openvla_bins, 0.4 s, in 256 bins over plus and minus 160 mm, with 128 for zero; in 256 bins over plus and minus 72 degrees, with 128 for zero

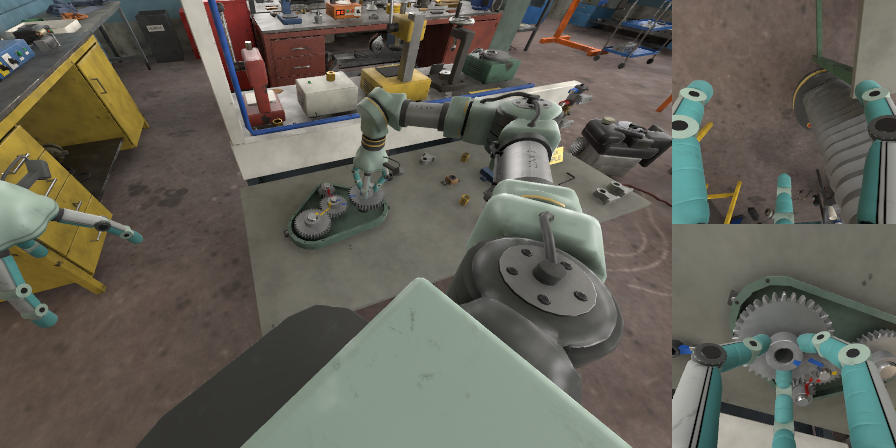R 94 -105 739, 0 65 76, -97 18 -16, 30, tips 0 -23 146, 20 11 146, -20 12 146. L -401 63 376, 0 65 76, 75 -50 43, 142, tips 0 82 147, 71 -41 147, -71 -41 147. Base. Head -41 50. Camera 609, 0 -64 -77

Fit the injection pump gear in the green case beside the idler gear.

128 128 135 128 135 137 28 128 128 128 128 128 128 128 128 128 128 128 128 128 128 128 255 128 128 128 128 128 128 128 128 128 128 128 128 128 128
